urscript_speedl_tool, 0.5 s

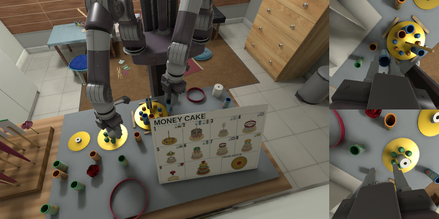R -230 591 322, -5 99 -9, -83 1 56, 44. L 10 540 442, -12 99 -12, -67 1 74, 26. Base. Camera 725, -2 81 59, 100 3 0

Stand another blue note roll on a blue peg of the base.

speedl(in_tool([0.171, 0.072, 0.028, 0.15, 0.09, -1.16]), a=5) # right
rq_move(136) # right
speedl(in_tool([0.059, 0.066, 0.052, -0.04, 0.00, 0.19]), a=5) # left
rq_move(190) # left
set_base([0.000, 0.000, 0.000])
